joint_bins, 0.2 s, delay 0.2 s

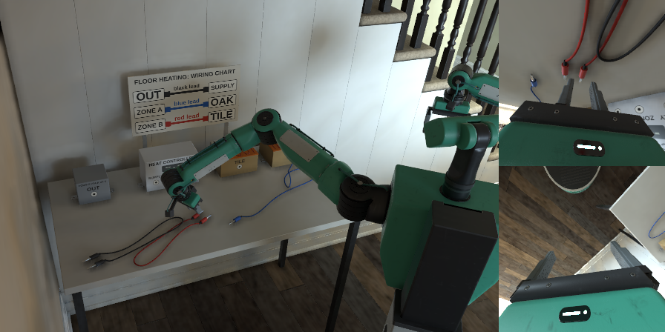R joints 120 17 -89 93 -60 98 -102, 502 6 393, 0 0 -100, 0 100 0, 110. L joints 105 53 108 82 -90 -88 -152, 200 815 49, 47 -17 -86, 32 95 -1, 32. Torso joints 608. Base. Camera -1143 284 1226, 80 20 -56, 28 -96 6

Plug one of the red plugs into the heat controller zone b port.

128 128 128 128 128 128 128 255 128 128 129 128 128 128 128 73 128 128 128 128
